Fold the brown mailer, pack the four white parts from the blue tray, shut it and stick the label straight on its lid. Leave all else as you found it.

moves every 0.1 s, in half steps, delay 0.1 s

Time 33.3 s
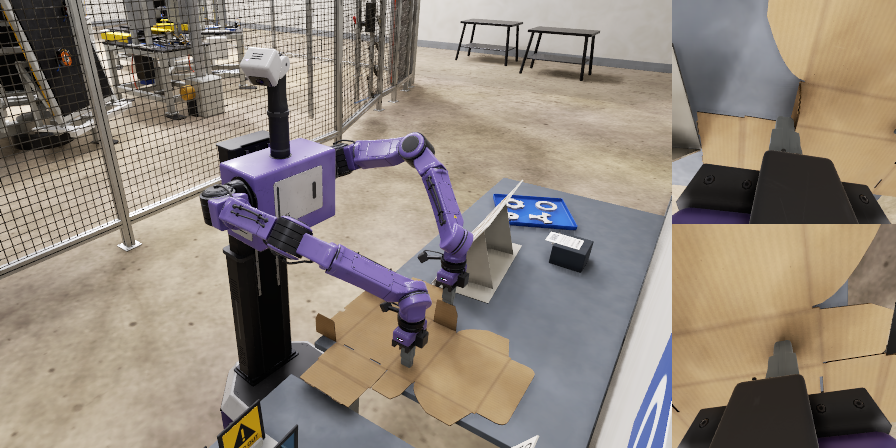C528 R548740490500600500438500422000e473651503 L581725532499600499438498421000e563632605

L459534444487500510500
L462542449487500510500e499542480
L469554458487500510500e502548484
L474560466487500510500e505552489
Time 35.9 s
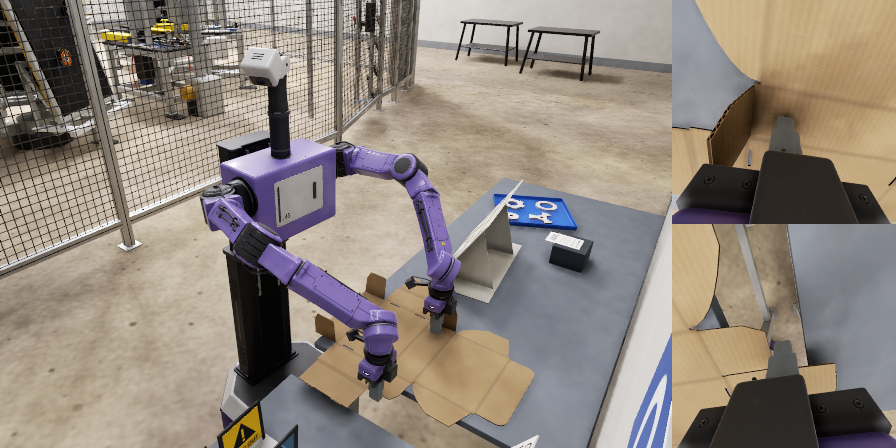C528 R525739461500600500438500422000e456648489 L572739520500600500438500421000e556644592

R508516513 L498514498
R514510520 L500514500
R512498518
R509490511
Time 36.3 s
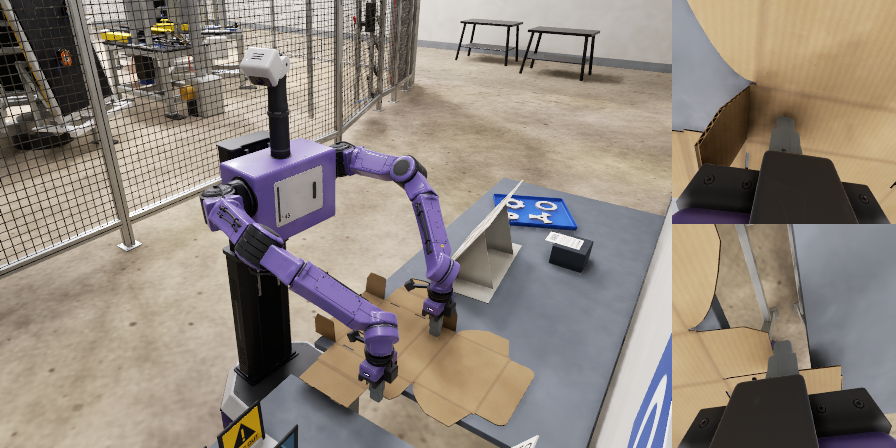C528 R526741463500600500438500422000e457648490 L572740520500600500438500422000e556645592

R507480505
R507472507e490488497
R511460511
R514450516
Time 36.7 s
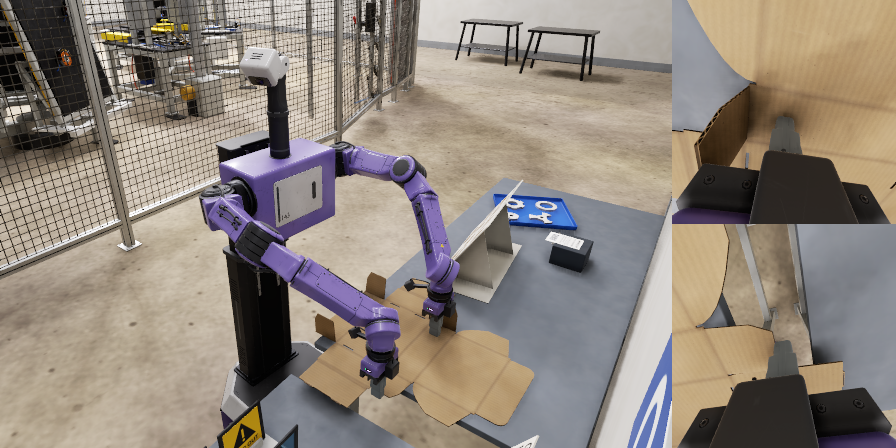C528 R526739463499600500438499422000e457647490 L572740520500600500438501422000e556645592

R519442523
R525438529
R531442538
R539452545
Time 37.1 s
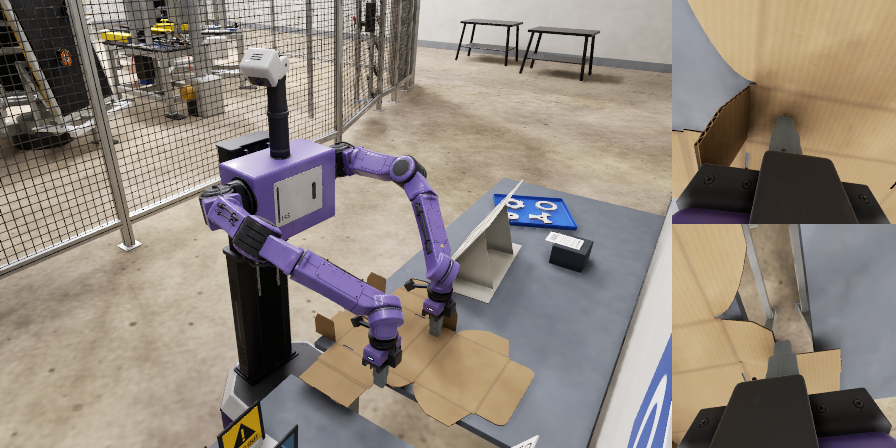C528 R529729466499600500438499422000e456641491 L572740520501600500438501422000e556645592

R544470552
R549490559
R551506563504500497500
R552514563509500493500e526514515
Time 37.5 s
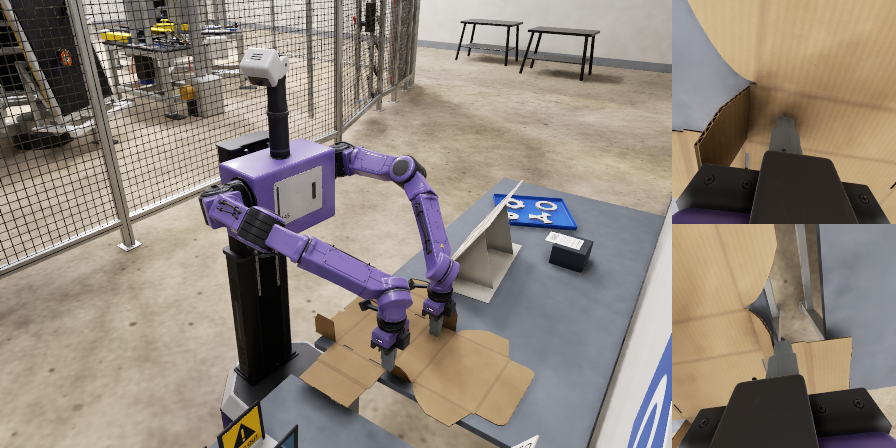C528 R534724472500600500438500422000e459639493 L572740520500600500438500422000e556645592

R549520561511500491500e523522511
R547524558511500489500e521524509
R544534554511500489500e519528508
R540542549513500490500e519534508
